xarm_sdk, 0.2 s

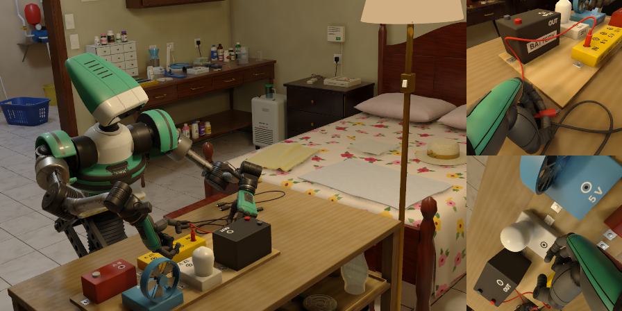R 727 -127 124, 5 95 -31, 19 -31 -93, 12, tips 17 28 106, 18 66 108, 6 43 74, -10 40 66, -21 39 60. L 572 165 2, -20 -49 -85, -93 36 1, 2, tips 18 -33 106, 18 -57 108, 7 -44 69, -10 -40 61, -21 -40 55. Camera 1944 -901 815, -74 59 -31, 64 77 -5
right.set_servo_cartesian([726.9, -127.3, 124.1, -108.3, -11.6, 0.7])
right.set_gripper_position(102)
right.move_thumb(17.2, 28.2, 106.4)
right.move_index(17.7, 66.0, 108.0)
right.move_middle(6.2, 43.5, 74.1)
right.move_ring(-10.0, 40.5, 66.1)
right.move_little(-21.4, 39.1, 59.8)
left.set_servo_cartesian([571.6, 164.8, 1.6, 179.1, -32.3, -110.8])
left.set_gripper_position(17)
left.move_thumb(18.1, -33.5, 106.4)
left.move_index(18.4, -57.2, 107.9)
left.move_middle(6.6, -43.6, 69.1)
left.move_ring(-10.2, -40.2, 61.4)
left.move_little(-20.8, -39.8, 55.5)

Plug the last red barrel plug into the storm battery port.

right.set_servo_cartesian([726.9, -127.2, 123.8, -108.3, -11.5, 0.7])
right.set_gripper_position(103)
right.move_thumb(17.2, 27.6, 106.3)
right.move_index(17.6, 65.8, 108.2)
right.move_middle(6.1, 43.5, 74.2)
right.move_ring(-10.1, 40.8, 66.0)
right.move_little(-20.7, 39.1, 59.2)
left.set_servo_cartesian([571.7, 164.7, 1.1, 179.1, -32.3, -110.8])
left.set_gripper_position(4)
left.move_thumb(18.5, -43.2, 100.9)
left.move_index(20.4, -47.2, 102.1)
left.move_middle(6.5, -43.6, 67.1)
left.move_ring(-10.2, -40.6, 59.2)
left.move_little(-20.8, -39.7, 53.7)
